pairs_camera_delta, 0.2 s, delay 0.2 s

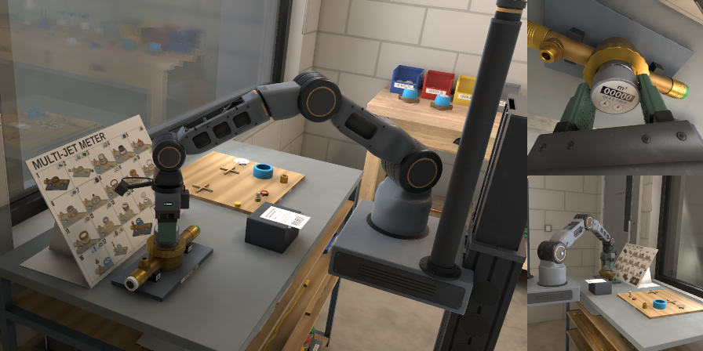R -221 121 1182, -9 92 38, -20 -39 90, 55. Base. Camera 694, 10 -92 -38

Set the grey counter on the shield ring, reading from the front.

position x=-1 y=+3 z=+2 rotation rx=+0.1 ry=-0.7 rz=-0.3 grip=-3 | base forward=+0 left=+0 turn_left=+0.0
